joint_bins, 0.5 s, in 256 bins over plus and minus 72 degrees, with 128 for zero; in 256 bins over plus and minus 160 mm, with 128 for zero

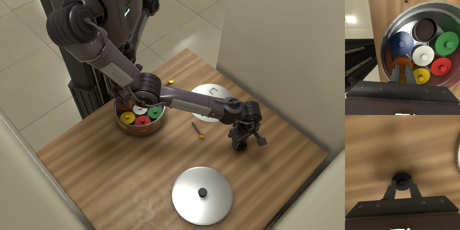R joints 31 -6 -12 46 -6 -78 57, 580 -102 881, 0 0 -100, -60 -80 0, 34. L joints -1 12 -84 106 -4 -93 145, 98 -90 924, 0 0 -100, 84 -55 0, 15. Torso joints 931. Base. Camera 524 -770 2016, -17 52 -84, 95 31 0

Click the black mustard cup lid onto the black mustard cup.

128 128 128 127 128 128 128 78 128 128 128 126 128 130 128 0 128 128 128 128
